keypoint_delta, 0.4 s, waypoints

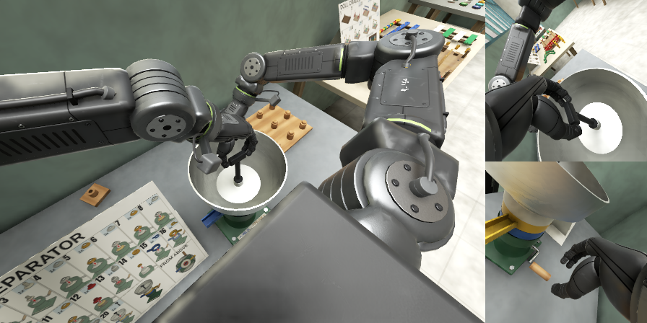R -27 448 395, 0 100 0, -74 0 -67, 36, tips 13 15 105, 20 63 105, 5 64 105, -9 34 55, -18 33 50. L -11 320 236, 1 100 0, -76 1 -65, 41, tips 12 -11 105, 20 -64 105, 5 -65 106, -9 -36 47, -19 -35 43. Base. Head -42 55. Camera 1409, 0 82 57, 100 0 0

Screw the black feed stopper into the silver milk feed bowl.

R500500500t500500500i500500500l500500500 L486458471488500498513500501t501503500i500493500m500493499r500502506l501502503 B500500500
